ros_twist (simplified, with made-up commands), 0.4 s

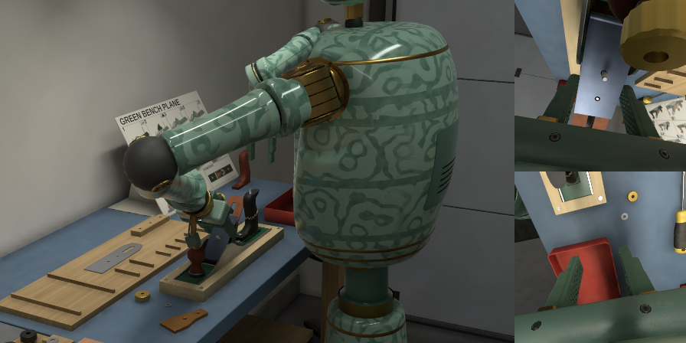R 379 -179 1072, 1 1 -100, 100 -1 1, 44. L 350 91 973, 0 -72 -70, 100 0 0, 49. Base. Camera -441 1504 1616, 42 -86 -30, -90 -44 0

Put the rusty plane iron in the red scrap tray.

right_twist: {linear: {x: 0.000, y: 0.000, z: 0.000}, angular: {x: 0.00, y: 0.00, z: 0.00}}
right_gripper: {position: 0.044}
left_twist: {linear: {x: -0.004, y: 0.034, z: 0.121}, angular: {x: 0.21, y: -0.06, z: -0.08}}
left_gripper: {position: 0.039}
cmd_vel: {linear: {x: 0.000, y: 0.000}, angular: {z: 0.000}}
